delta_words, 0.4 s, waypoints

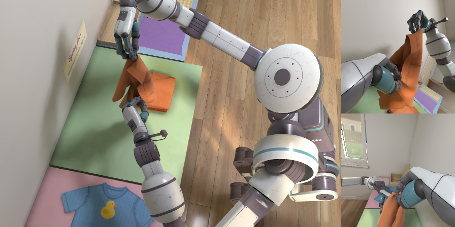R -72 1109 928, 26 87 -41, -48 -25 -84, 0, tips 22 54 150, 31 70 154, 6 68 152. L -42 1333 859, 23 42 88, 81 41 -41, 0, tips 23 -53 151, 33 -67 154, 6 -65 153. Base. Camera 2389, 5 85 52, 100 -6 0

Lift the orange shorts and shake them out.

R right 2 down 7 away 6 cw 3 tipright 1t503519491i498482492m500496498 L left 5 up 1 near 15 tipnear 3 ccw 2 tipleft 1t503476490i497519491m500506497 B500500500
